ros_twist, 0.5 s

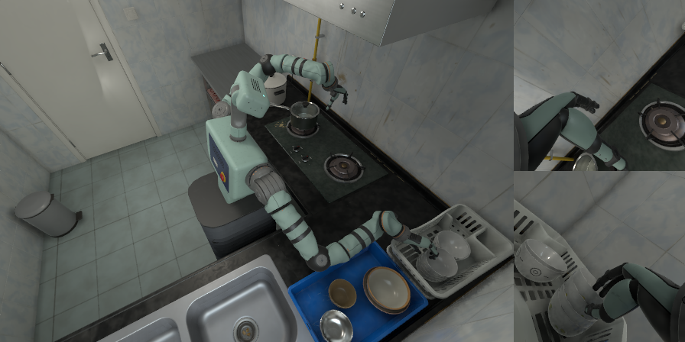R 497 -665 139, 28 -47 -84, 41 -73 54, 24, tips 12 22 104, 19 57 104, 1 58 105. L 530 -25 402, 0 0 -100, -100 0 0, 81, tips 13 10 103, 18 -89 104, 3 -90 105. Base. Camera -181 -700 1061, 25 59 -77, 89 -45 -5

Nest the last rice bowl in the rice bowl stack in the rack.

right_twist: {linear: {x: -0.016, y: 0.031, z: 0.092}, angular: {x: 0.00, y: 0.00, z: 0.00}}
right_gripper: {position: 0.028}
right_thumb: {thumb_x: 0.000, thumb_y: 0.000, thumb_z: 0.000}
right_index: {index_x: -0.001, index_y: -0.006, index_z: 0.002}
right_middle: {middle_x: 0.004, middle_y: -0.007, middle_z: 0.000}
left_twist: {linear: {x: 0.000, y: 0.000, z: 0.000}, angular: {x: 0.00, y: 0.00, z: 0.00}}
left_gripper: {position: 0.081}
left_thumb: {thumb_x: 0.000, thumb_y: 0.000, thumb_z: 0.000}
left_index: {index_x: 0.000, index_y: 0.000, index_z: 0.000}
left_middle: {middle_x: 0.000, middle_y: 0.000, middle_z: 0.000}
cmd_vel: {linear: {x: 0.000, y: 0.000}, angular: {z: 0.000}}
